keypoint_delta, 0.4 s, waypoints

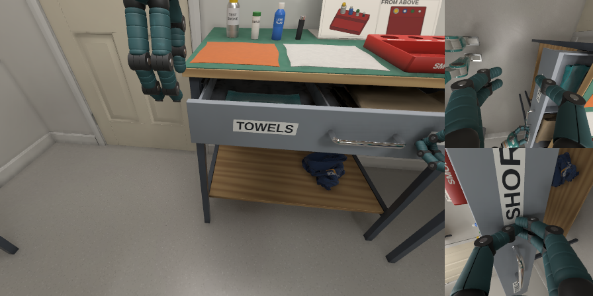R 449 272 341, -6 37 93, 1 93 -37, 0, tips 0 -2 142, 12 2 143, -12 4 145. L -66 99 271, 2 99 15, 8 -15 99, 55, tips 0 36 146, 12 -36 147, -12 -36 147. Base. Head 6 40. Camera 1041, 0 64 77, 100 0 0

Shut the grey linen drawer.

R502498548509492503509500500t500519488i500483494m500483491 L501501502499501495500499504t500501500i500500500m500499500 B500500500
